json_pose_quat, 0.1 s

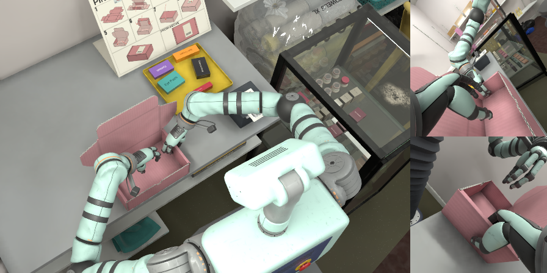R 468 1 879, 0 2 -100, -17 99 2, 3, tips 12 34 102, 14 49 104, 4 49 101. L 415 118 981, 7 -18 -98, -33 92 -20, 38, tips 11 -14 106, 20 -66 104, 2 -63 106. Base. Camera -184 379 2340, 39 -30 -87, -50 -86 7
{"right": {"position": [0.468, 0.001, 0.879], "rotation": [0.001, 0.084, -0.996, -0.010], "gripper": 0.003, "thumb": [0.012, 0.034, 0.102], "index": [0.014, 0.049, 0.104], "middle": [0.004, 0.049, 0.101]}, "left": {"position": [0.415, 0.118, 0.981], "rotation": [0.018, -0.172, 0.980, -0.097], "gripper": 0.038, "thumb": [0.011, -0.014, 0.106], "index": [0.020, -0.066, 0.104], "middle": [0.002, -0.063, 0.106]}, "base": [0.000, 0.000, 0.000]}

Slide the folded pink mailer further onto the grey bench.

{"right": {"rotation": [0.001, 0.083, -0.997, -0.010], "gripper": 0.000, "thumb": [0.018, 0.059, 0.087], "index": [0.016, 0.032, 0.097], "middle": [0.004, 0.038, 0.095]}, "left": {"position": [0.422, 0.181, 0.975], "rotation": [0.009, -0.136, 0.989, -0.055], "gripper": 0.042, "thumb": [0.012, -0.012, 0.105], "index": [0.019, -0.066, 0.105], "middle": [0.003, -0.066, 0.106]}}
